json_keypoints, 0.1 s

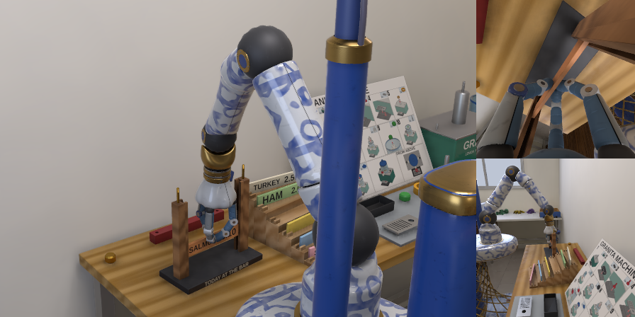R 487 -30 83, 6 1 -100, -99 -10 -6, 3, tips 0 -13 146, 6 5 144, -6 5 144. Base. Camera -671 797 865, 73 -56 -38, -61 -79 1
{"arm": {"points": [480.2, -32.1, 203.2, 499.0, -29.3, 84.1, 476.0, -31.6, 82.7], "thumb": [0.0, -12.6, 145.8], "index": [6.0, 5.1, 143.5], "middle": [-6.3, 5.2, 143.7]}, "base": [0.0, 0.0, 0.000]}

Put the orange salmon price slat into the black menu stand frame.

{"arm": {"points": [480.1, -32.0, 180.9, 497.5, -29.4, 61.8, 477.7, -31.4, 60.5], "thumb": [0.0, -0.7, 139.8], "index": [-3.0, -2.5, 137.1], "middle": [3.5, -2.3, 136.8]}}
